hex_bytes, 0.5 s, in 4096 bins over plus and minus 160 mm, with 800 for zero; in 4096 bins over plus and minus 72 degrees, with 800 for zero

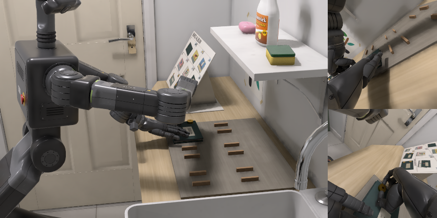R 21 755 1590, 0 100 0, -29 0 96, 10, tips 17 29 107, 18 63 108, 6 45 63, -10 43 56, -22 42 51. L -27 792 1455, 21 98 5, -95 22 -23, 30, tips 56 -104 74, 27 -144 97, 4 -154 102, -18 -145 97, -40 -123 85. Base. Camera 1560, -1 40 92, 100 3 0

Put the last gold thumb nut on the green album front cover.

8127E6801814804C07FFF8008008008008008008008008008008008008008008007FC7FF800800800800D94800800800800800800800800800800800800800800800800800800
